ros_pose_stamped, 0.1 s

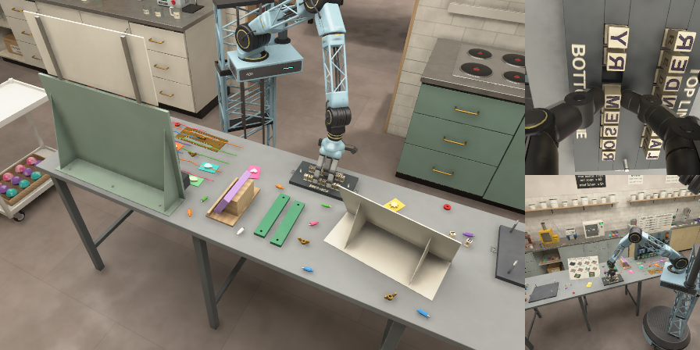R 746 135 43, 6 -6 -100, 72 -69 8, 12, tips 0 -19 175, 30 95 176, 0 16 177, -30 95 176. Base. Camera 1905 -542 1192, -71 23 -66, 31 95 -1
pose: {position: {x: 0.7462, y: 0.1348, z: 0.0432}, orientation: {x: 0.920, y: 0.390, z: 0.017, w: 0.039}}
gripper: {position: 0.0120}
thumb: {thumb_x: 0.0000, thumb_y: -0.0190, thumb_z: 0.1754}
index: {index_x: 0.0303, index_y: 0.0950, index_z: 0.1761}
middle: {middle_x: 0.0000, middle_y: 0.0163, middle_z: 0.1775}
ring: {ring_x: -0.0303, ring_y: 0.0946, ring_z: 0.1762}
base: {forward: 0.0000, left: 0.0000, turn_left: 0.000}

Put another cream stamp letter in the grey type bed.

pose: {position: {x: 0.7463, y: 0.1347, z: 0.0432}, orientation: {x: 0.920, y: 0.390, z: 0.017, w: 0.039}}
gripper: {position: 0.0000}
thumb: {thumb_x: 0.0000, thumb_y: -0.0170, thumb_z: 0.1744}
index: {index_x: 0.0303, index_y: 0.0947, index_z: 0.1763}
middle: {middle_x: 0.0000, middle_y: 0.0133, middle_z: 0.1765}
ring: {ring_x: -0.0303, ring_y: 0.0944, ring_z: 0.1763}
